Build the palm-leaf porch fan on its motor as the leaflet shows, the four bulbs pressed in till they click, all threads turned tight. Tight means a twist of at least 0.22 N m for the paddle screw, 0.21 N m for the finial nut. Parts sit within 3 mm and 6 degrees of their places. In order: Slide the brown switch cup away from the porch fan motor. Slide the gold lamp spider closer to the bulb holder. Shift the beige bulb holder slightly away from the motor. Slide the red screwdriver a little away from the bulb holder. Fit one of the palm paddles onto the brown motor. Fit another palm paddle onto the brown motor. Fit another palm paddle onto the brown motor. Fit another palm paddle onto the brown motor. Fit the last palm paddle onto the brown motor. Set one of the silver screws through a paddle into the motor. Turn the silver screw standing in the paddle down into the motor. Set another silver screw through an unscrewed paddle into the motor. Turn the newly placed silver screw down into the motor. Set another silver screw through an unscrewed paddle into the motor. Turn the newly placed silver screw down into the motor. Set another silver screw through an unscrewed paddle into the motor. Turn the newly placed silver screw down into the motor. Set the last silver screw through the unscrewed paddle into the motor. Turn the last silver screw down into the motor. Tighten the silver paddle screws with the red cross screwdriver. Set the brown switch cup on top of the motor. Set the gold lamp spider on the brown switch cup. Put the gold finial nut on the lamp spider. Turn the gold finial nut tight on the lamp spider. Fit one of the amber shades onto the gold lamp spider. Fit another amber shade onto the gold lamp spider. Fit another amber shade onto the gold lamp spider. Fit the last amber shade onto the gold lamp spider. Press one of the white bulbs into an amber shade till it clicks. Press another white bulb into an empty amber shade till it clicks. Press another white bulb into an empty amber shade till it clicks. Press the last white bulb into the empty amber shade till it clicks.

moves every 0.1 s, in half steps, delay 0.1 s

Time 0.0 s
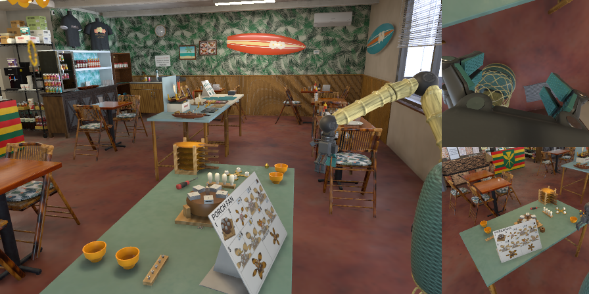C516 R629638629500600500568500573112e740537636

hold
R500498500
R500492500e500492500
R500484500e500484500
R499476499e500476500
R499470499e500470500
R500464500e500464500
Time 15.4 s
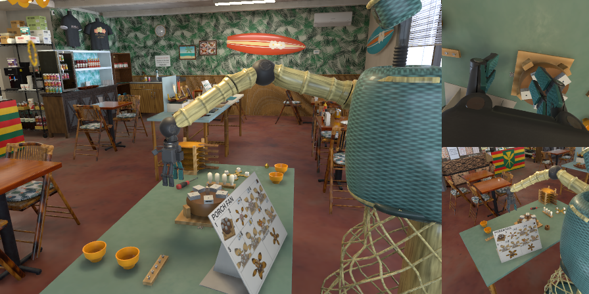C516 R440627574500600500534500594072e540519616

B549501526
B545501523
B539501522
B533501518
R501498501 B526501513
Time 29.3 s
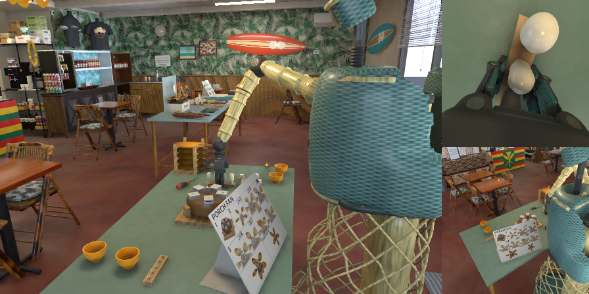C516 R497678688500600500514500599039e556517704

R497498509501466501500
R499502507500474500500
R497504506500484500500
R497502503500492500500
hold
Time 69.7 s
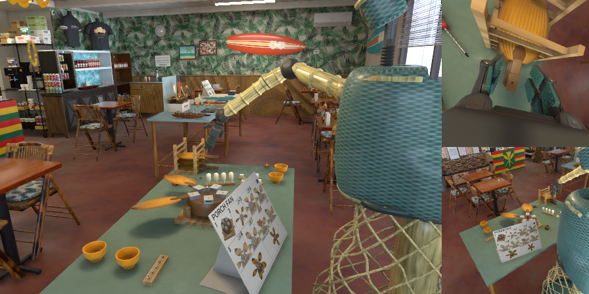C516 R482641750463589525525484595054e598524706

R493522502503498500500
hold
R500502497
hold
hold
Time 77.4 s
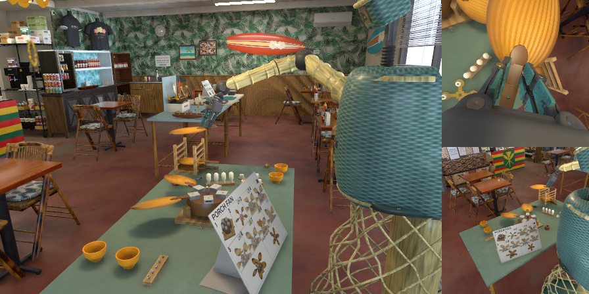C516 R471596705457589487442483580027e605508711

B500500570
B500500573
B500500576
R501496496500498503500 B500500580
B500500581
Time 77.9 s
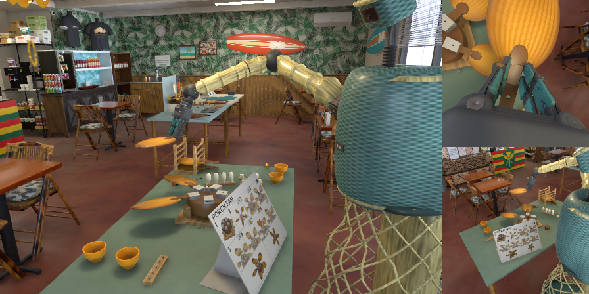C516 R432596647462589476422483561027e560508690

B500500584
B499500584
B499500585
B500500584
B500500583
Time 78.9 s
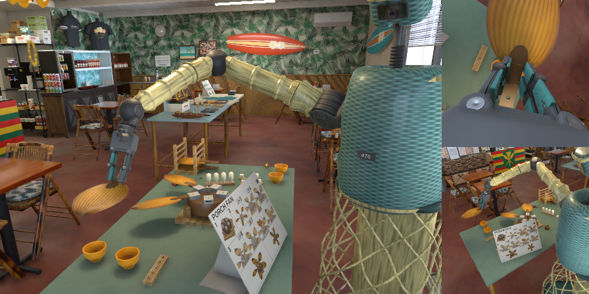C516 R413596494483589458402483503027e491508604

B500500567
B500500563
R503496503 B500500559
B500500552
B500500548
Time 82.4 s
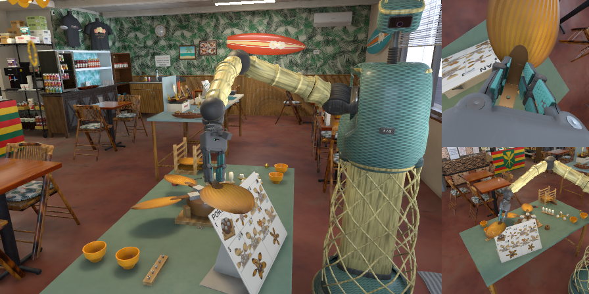C516 R493596502501589454408483465027e522508639

B500500490
B501500481
B501500472
R500496506 B500500462
B500500454
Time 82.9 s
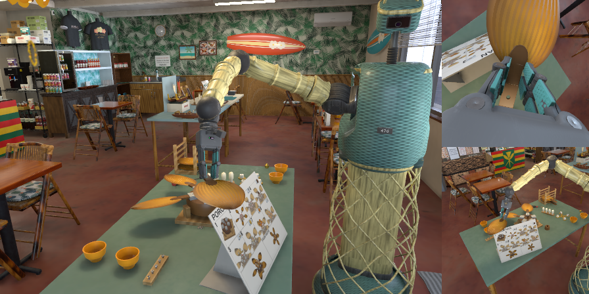C516 R484596517498589455406483471027e522508654

R502496504 B501500448
B500500440
R501498501 B500500434
R502496504 B500500429
B500500425
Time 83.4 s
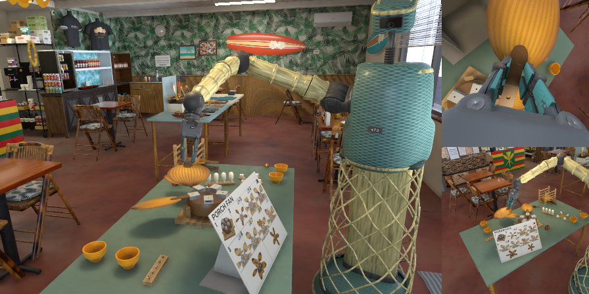C516 R462596568488589456402483492027e530508696

B500500422
R503496500 B500500420
B500500419
B500500420
B500500420
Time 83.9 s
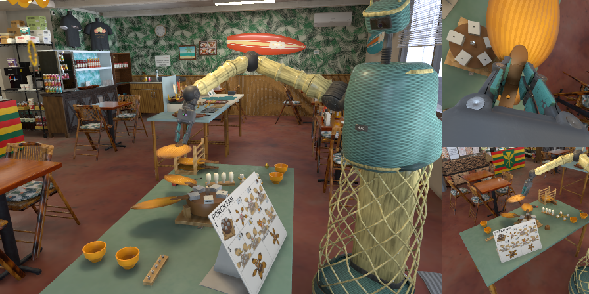C516 R451596643476589461404483522027e554509745

B500500423
B500500428
B500500432
B500500437
B500500444
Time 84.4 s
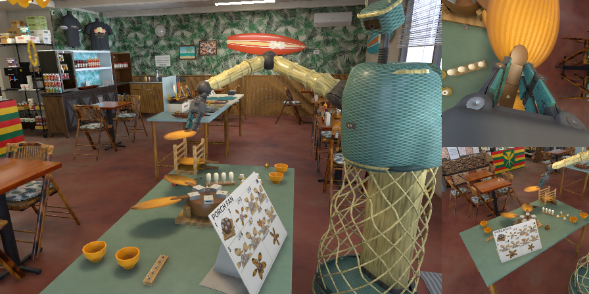C516 R461596712466589469414483547027e587508780

R501496493 B500500452
B500500460
R500498494 B500500468
R500498494 B500500477
B500500486
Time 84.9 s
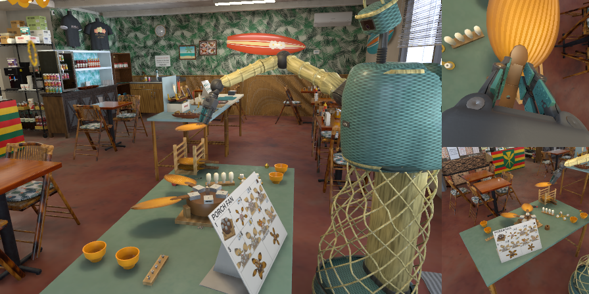C516 R475596748462589475422483560027e608508795

R498498493
hold
hold
hold
hold
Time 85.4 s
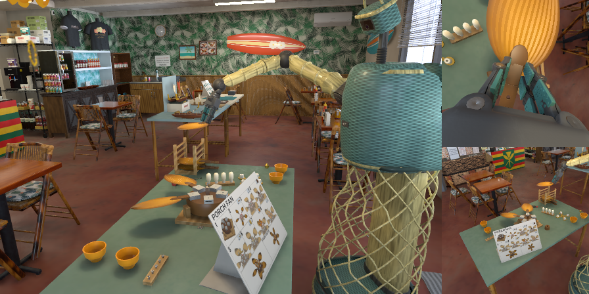C516 R476596751461589476423483562027e609508795

hold
hold
hold
hold
hold
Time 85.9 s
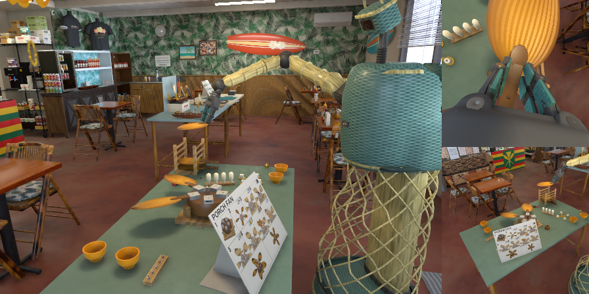C516 R476596751461589476423483562027e609508795

R501478487
R502460469500496500500
R505460431499492499500
R508480395499490499500
R507502378499490499500e463480463
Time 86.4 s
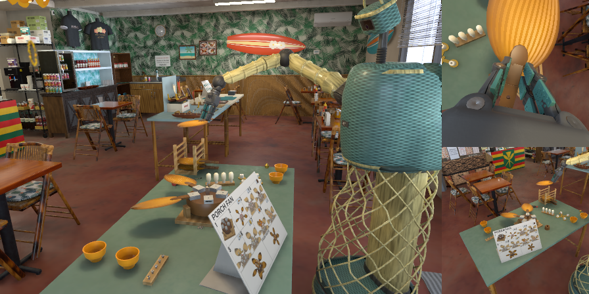C516 R477590741463589474421484559027e606502790

R507516372499488499500e458488460
R508524374496486499500e453492456
R509528379496486499500e450496454
R507530384496486499500e449502452
R507530381497486497500e447502448
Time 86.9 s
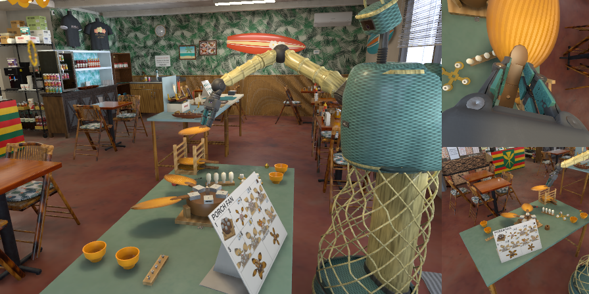C516 R479596707468590469414486549027e593499777

R508528377497486497500e446504444
R510526375497486497500e446506441
R510528378497486497500e446508438
R507528378496486499500e447512437
R506530380496486499500e448516432
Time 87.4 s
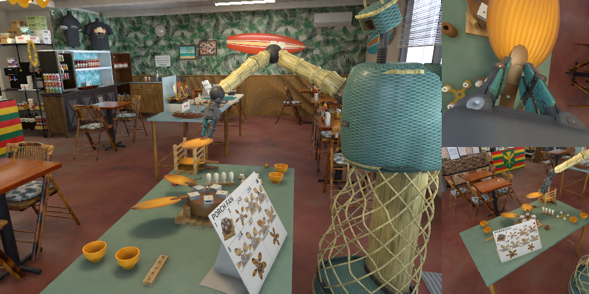C516 R480604674475590465408490537027e578500759

R507530378497484497500e448518427
R507528381497486497500e449520425
R507526378499486499500e451524424
R507528378499486499500e452528422
R507528378497486497500e455532419
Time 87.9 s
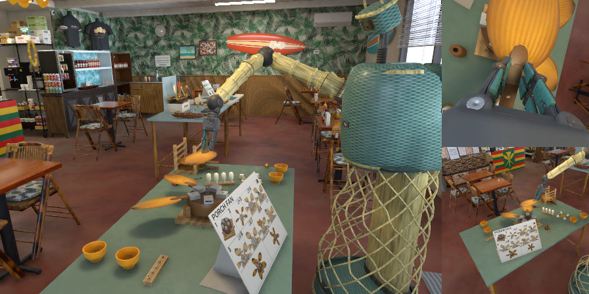C516 R482612641483591461403493524027e564505737

R507530378497486497500e458536419
R507530381497486497500
R507528381499486499500
R507528381499486499500
R506528380499486499500e471548410
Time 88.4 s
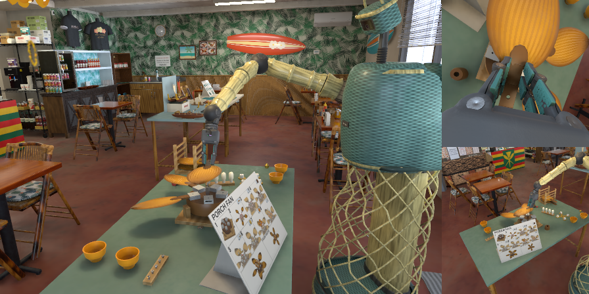C516 R484621608492591459401496511027e554515713

R506530380497486497500e474556410
R507530381497488497500e480554407
R506532382499490499500e485554404
R507540384497490500500
R506548391497490500500
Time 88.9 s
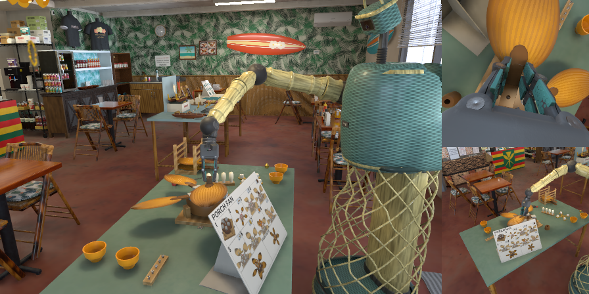C516 R486630575500591458400499499027e549530686

R504558414499492499500
R502562439500494500500
R500554470
R500542494
R499534510
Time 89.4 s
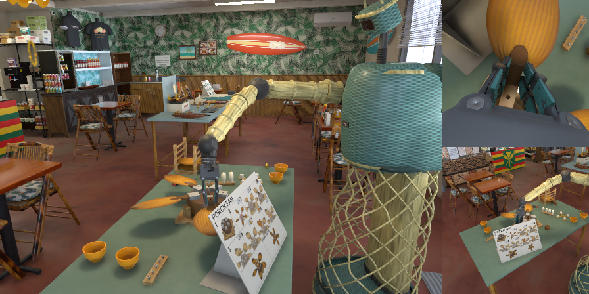C516 R487645557503591458400500493027e549545670

R499528513497500500500
R497516509
hold
hold
hold
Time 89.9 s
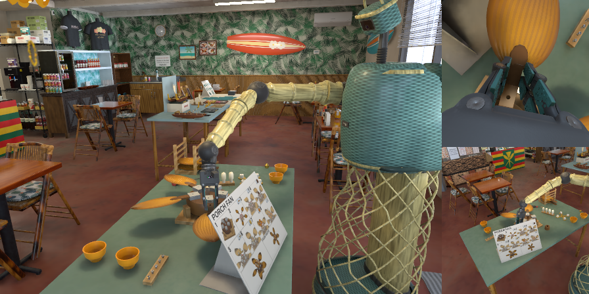C516 R486650559503590458400500493027e548547671

hold
hold
R499500501
hold
hold
hold
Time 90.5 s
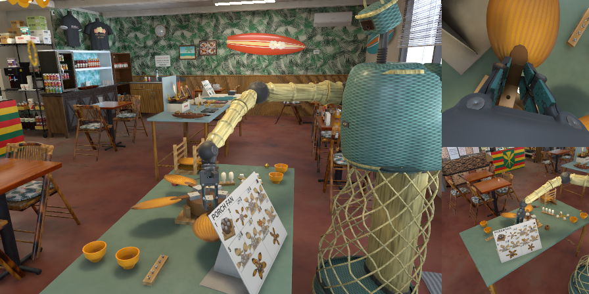C516 R486650559503591458400500493027e548547671

R496500510e496510510
R494502519
R495502514499498499500
hold
hold
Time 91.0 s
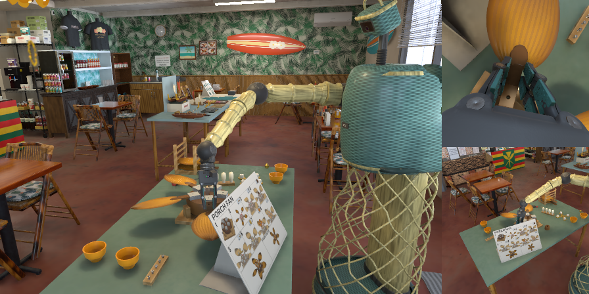C516 R485651562504590457400500492027e548549674

hold
hold
hold
R501496501
R502496504500502500500
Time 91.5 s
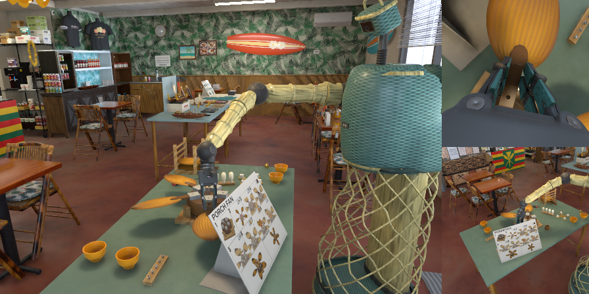C516 R485651561504590458400500492027e548549674

R500496511
R499498516
R499498513
hold
hold
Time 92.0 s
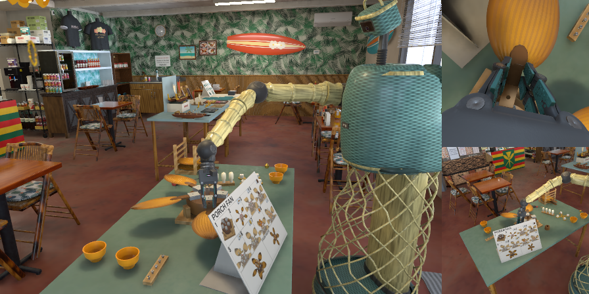C516 R485650564503591458400500492027e548547676

hold
R499498518
R497498538
R496498545
R497498538
R498500526
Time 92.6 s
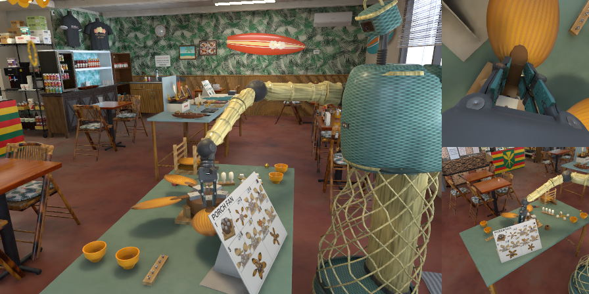C516 R484650572503591458400500493027e547545683

R500500514
R500500508
hold
hold
R500498503
R501498501500500500523
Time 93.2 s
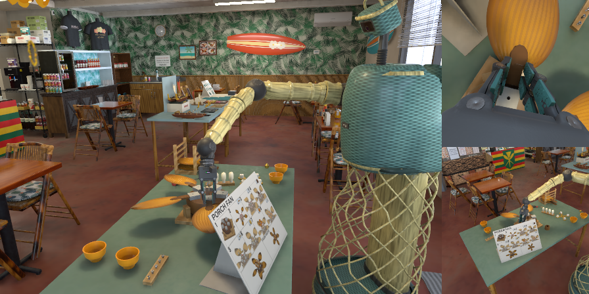C516 R484650574503590458400500492027e547545684

hold
hold
R500500500
hold
hold
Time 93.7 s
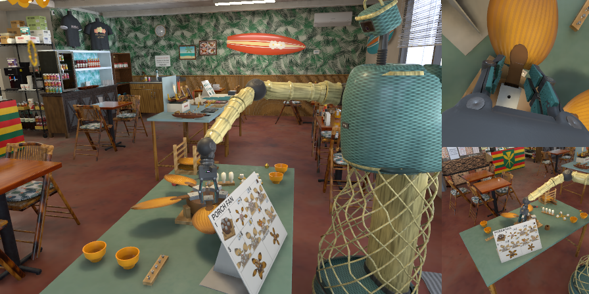C516 R484650574503591458400500492050e547545685

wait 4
R501500499
hold
hold
hold
R499480507
R499460516
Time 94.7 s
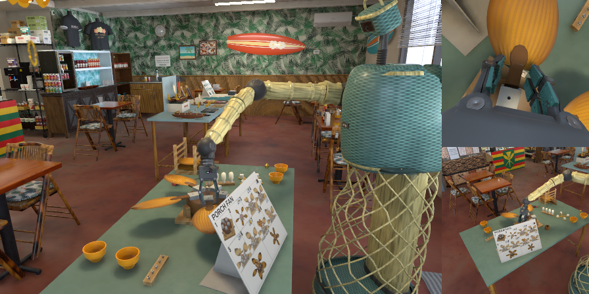C516 R484649575504591458400500492050e547544685

R499454516
R502454507e502476515
R499442501e505468515
R497428500e506458511
R501434499e507460510
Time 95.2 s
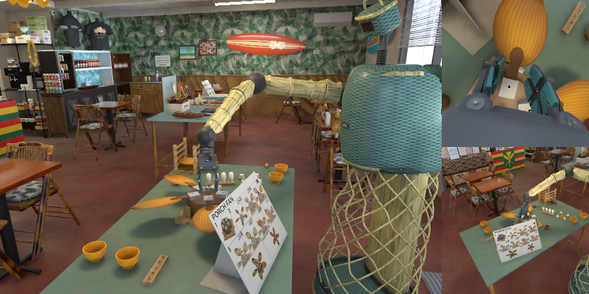C516 R484634577503590458400500492050e548534690

R504456498e504474504
R499480499e503488500
R499494499e500500500
hold
R500498500
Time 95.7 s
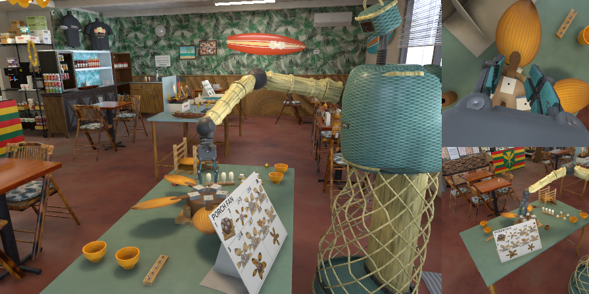C516 R484628577504591458400500492050e549531690

B500500499
B500500490
B500500474
R500498506 B500500457
R500498508 B500500445
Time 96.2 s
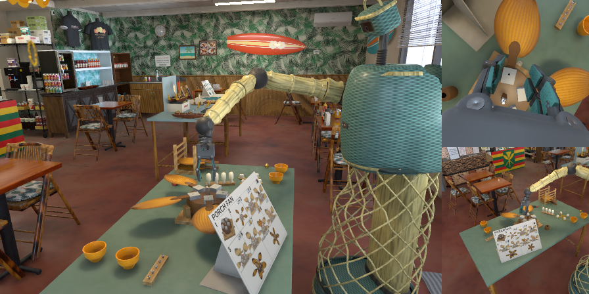C516 R480628592500591458400500499050e553531701

R500498506 B500500438
R500500500500502500500 B500500437
B500500441
R501498499 B500500452
B500500467
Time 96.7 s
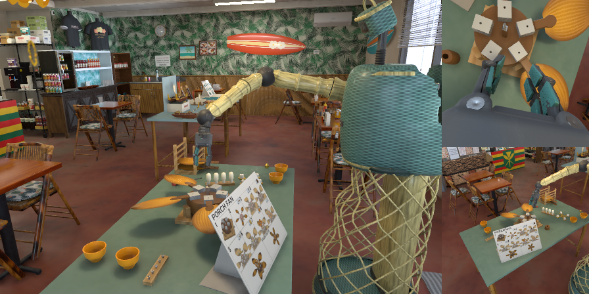C516 R475628643491590458402500522050e569531732

R500500494 B500500485
R501502490500498500500
hold
hold
R500498503
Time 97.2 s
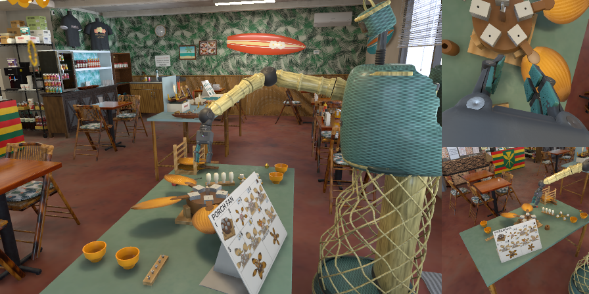C516 R475628648490590458403500524050e572531736

hold
hold
R500480508500506500504
R501462525501516501500
R503462558502532504500
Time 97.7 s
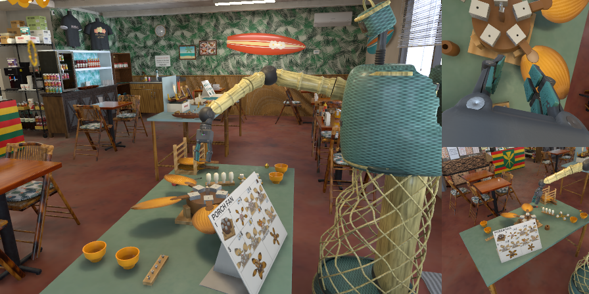C516 R475624650487591459404500529050e573526737

R507480586502546504500
R508498606502548504500
R507512616504546504500e535438530
R507522616504546504500
R507526616504546504500
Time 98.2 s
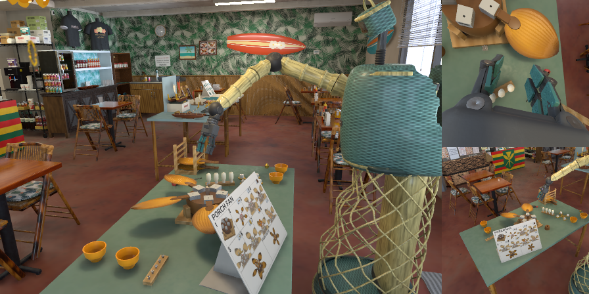C516 R476624679467590471426495567054e583508746

R507528616506546503500
R508528617507550501500
R508528617507550501500
R507526616507550501500
R508528617507548501500
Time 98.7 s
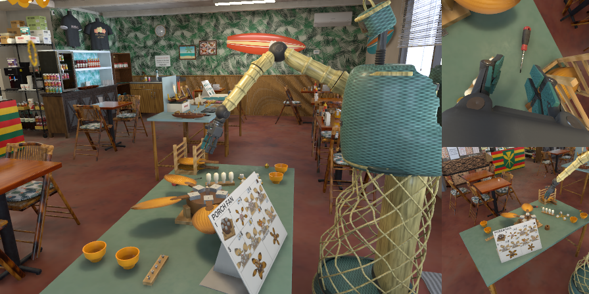C516 R479632711457590493464490593054e585495735

R507530616507546501500
R508536612507544498500
R507540607507544498500
R508550600508546500500
R506556585508546500500e462548432
